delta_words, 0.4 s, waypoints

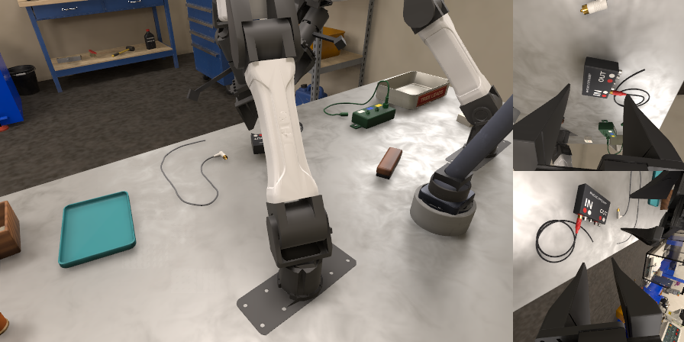R 84 293 881, -57 69 -44, -51 -72 -48, 35. L -35 348 752, 36 93 4, -10 0 100, 75. Camera 437, -2 56 83, 100 4 0

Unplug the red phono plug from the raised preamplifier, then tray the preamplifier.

R right 0 tipaway 0 L right 6 down 40 tipnear 1 ccw 2 tipleft 1
